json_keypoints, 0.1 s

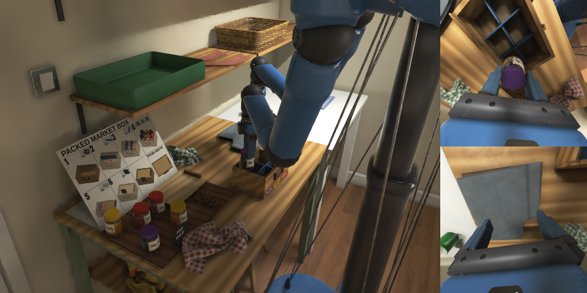R 459 -457 177, 0 0 -100, 0 100 0, 94. L 361 -138 162, 0 0 -100, -59 81 0, 49. Base. Camera -58 943 815, 39 -78 -48, -89 -45 0
{"right": {"points": [459.4, -457.1, 297.1, 459.4, -514.1, 177.1, 459.4, -400.1, 177.1]}, "left": {"points": [360.8, -137.8, 282.4, 340.3, -109.9, 162.5, 380.9, -165.6, 162.4]}, "base": [0.0, 0.0, 0.000]}

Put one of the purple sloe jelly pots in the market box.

{"right": {"points": [459.4, -456.9, 297.2, 459.4, -513.9, 177.2, 459.4, -399.9, 177.2]}, "left": {"points": [360.5, -137.0, 273.0, 342.9, -113.1, 153.1, 377.7, -160.8, 153.0]}, "base": [0.2, 0.1, 0.000]}
